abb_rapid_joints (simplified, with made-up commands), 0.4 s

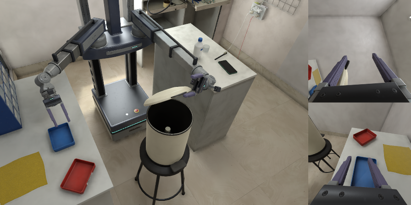R joints 46 57 100 45 -60 116, 623 -558 128, 79 7 -62, 8 -100 0, 52. L joints 1 186 192 120 -73 168, 903 -10 387, 31 -83 47, -21 42 88, 80. Torso joints 586. Camera 1423 -504 1028, -58 35 -73, 48 88 4
T_ROB_R: MoveAbsJ [46.3,57.1,100.1,45.0,-60.3,116.4], v10, fine, tool0;
T_ROB_R: g_MoveTo 52.0;
T_ROB_L: MoveAbsJ [1.3,186.3,192.5,119.5,-73.2,167.9], v10, fine, tool0;
T_ROB_L: g_MoveTo 80.0;
Set_torso [586.1];

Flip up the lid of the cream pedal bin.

T_ROB_L: MoveAbsJ [2.3,156.5,162.5,128.0,-81.8,157.6], v300, fine, tool0;
